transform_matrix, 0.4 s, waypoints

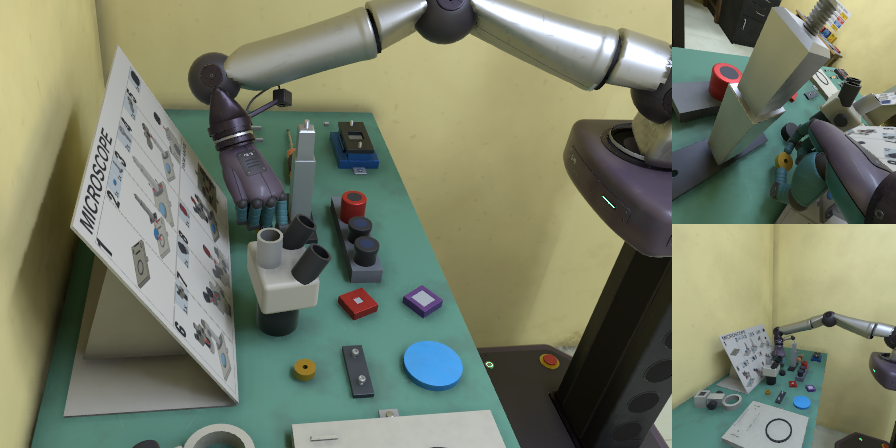R 648 -9 20, -1 2 -100, -47 88 2, 12, tips 18 28 107, 17 64 108, 7 45 63, -10 42 56, -22 42 51. Base. Camera 727 803 637, -19 -79 -59, -98 16 10
matrix: -0.882 -0.471 -0.012 0.648 -0.471 0.882 0.018 -0.009 0.002 0.022 -1.000 0.020; gripper: 0.012; thumb: 0.018 0.028 0.107; index: 0.017 0.064 0.108; middle: 0.007 0.045 0.063; ring: -0.010 0.042 0.056; little: -0.022 0.042 0.051
base: 0.000 0.000 0.000

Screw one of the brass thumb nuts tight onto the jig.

matrix: -0.896 -0.443 -0.012 0.644 -0.444 0.896 0.019 -0.013 0.003 0.022 -1.000 0.104; gripper: 0.000; thumb: 0.018 0.034 0.104; index: 0.019 0.057 0.105; ring: -0.011 0.043 0.056; little: -0.021 0.041 0.052
